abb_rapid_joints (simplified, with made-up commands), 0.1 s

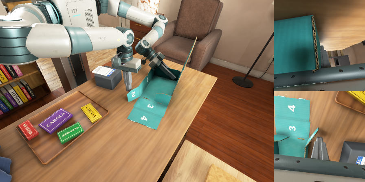R joints 99 40 -105 118 87 -77 -16, 543 -175 62, 8 1 -100, -99 -6 -8, 0. L joints 73 27 -96 115 15 -90 98, 698 93 30, 83 7 -56, -9 100 0, 8. Torso joints 565. Base. Camera 839 -640 522, -36 67 -66, 87 49 2
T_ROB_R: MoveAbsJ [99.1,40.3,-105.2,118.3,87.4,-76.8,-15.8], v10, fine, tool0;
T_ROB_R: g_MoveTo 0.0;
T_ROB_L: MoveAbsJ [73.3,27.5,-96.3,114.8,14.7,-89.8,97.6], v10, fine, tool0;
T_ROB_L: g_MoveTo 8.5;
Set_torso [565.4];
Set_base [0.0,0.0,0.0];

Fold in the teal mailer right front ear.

T_ROB_R: MoveAbsJ [97.2,40.1,-105.8,112.2,87.0,-75.9,-22.9], v300, fine, tool0;
T_ROB_R: g_MoveTo 0.1;
T_ROB_L: MoveAbsJ [72.2,26.9,-98.0,114.1,9.9,-90.5,99.3], v80, fine, tool0;
T_ROB_L: g_MoveTo 0.0;
